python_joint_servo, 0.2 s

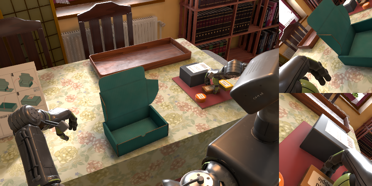R joints 67 83 -71 115 46 -62 64, 483 -429 782, 14 -5 -99, 92 -35 15, 46, tips 14 6 124, 24 67 126, 7 66 125, -10 40 60, -21 40 54. L joints 80 63 -53 78 111 -82 -40, 524 340 928, 9 -15 -99, -54 83 -17, 28, tips 15 -26 124, 24 -69 125, 6 -68 125, -10 -40 66, -21 -39 59. Torso joints 232. Base. Camera -143 529 1544, 64 -50 -58, -63 -77 -5
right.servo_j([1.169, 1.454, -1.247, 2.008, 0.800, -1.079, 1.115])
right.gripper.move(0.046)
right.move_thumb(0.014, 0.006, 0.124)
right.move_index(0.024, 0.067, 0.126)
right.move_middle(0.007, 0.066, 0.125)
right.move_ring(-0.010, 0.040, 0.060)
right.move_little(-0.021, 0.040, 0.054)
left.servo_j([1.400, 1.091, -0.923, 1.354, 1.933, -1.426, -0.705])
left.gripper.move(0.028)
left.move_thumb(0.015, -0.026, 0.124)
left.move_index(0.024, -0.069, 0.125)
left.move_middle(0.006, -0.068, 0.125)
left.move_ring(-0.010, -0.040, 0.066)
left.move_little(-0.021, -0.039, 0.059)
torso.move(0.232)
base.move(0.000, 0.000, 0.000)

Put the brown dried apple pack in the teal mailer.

right.servo_j([1.161, 1.455, -1.254, 2.010, 0.779, -1.068, 1.127])
right.gripper.move(0.031)
right.move_thumb(0.015, 0.020, 0.124)
right.move_index(0.023, 0.061, 0.124)
right.move_middle(0.007, 0.061, 0.123)
right.move_ring(-0.010, 0.042, 0.056)
right.move_little(-0.021, 0.041, 0.052)
left.servo_j([1.401, 1.090, -0.923, 1.353, 1.932, -1.427, -0.705])
left.move_index(0.024, -0.068, 0.125)
left.move_little(-0.021, -0.040, 0.059)
